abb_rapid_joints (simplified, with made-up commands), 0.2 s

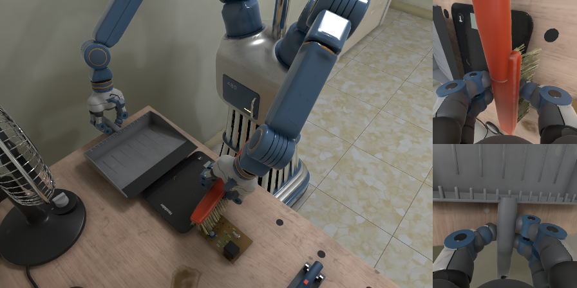R joints -13 60 -24 71 22 41 -17, 636 -124 922, 20 23 -95, 98 1 21, 16, tips 0 -20 115, 15 20 117, -15 19 117. L joints 20 46 -3 75 16 52 -108, 580 297 962, 19 -44 -88, -21 86 -47, 30, tips 0 26 115, 15 -26 117, -15 -28 117. Torso joints 215. Camera 888 606 1617, -46 -48 -75, -71 70 -1
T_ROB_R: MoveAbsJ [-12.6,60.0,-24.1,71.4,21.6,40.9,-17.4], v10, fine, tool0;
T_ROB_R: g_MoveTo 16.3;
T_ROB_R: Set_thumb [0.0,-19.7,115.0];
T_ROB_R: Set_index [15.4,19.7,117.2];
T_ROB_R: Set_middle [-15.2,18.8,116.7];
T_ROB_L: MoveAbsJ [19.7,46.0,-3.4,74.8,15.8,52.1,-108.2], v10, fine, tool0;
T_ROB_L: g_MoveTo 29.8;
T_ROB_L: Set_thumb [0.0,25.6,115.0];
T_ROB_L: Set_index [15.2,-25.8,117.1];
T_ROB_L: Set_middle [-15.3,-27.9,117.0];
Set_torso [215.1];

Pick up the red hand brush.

T_ROB_R: MoveAbsJ [-12.6,60.2,-24.0,71.4,21.7,40.8,-17.4], v10, fine, tool0;
T_ROB_R: g_MoveTo 1.5;
T_ROB_R: Set_thumb [0.0,-3.3,104.9];
T_ROB_R: Set_index [15.3,4.9,109.3];
T_ROB_R: Set_middle [-15.3,6.1,109.3];
T_ROB_L: MoveAbsJ [20.5,47.0,-2.8,75.1,16.4,51.0,-108.9], v60, fine, tool0;
T_ROB_L: g_MoveTo 14.0;
T_ROB_L: Set_thumb [0.0,18.1,111.9];
T_ROB_L: Set_index [14.6,-18.0,114.1];
T_ROB_L: Set_middle [-15.2,-21.7,115.2];
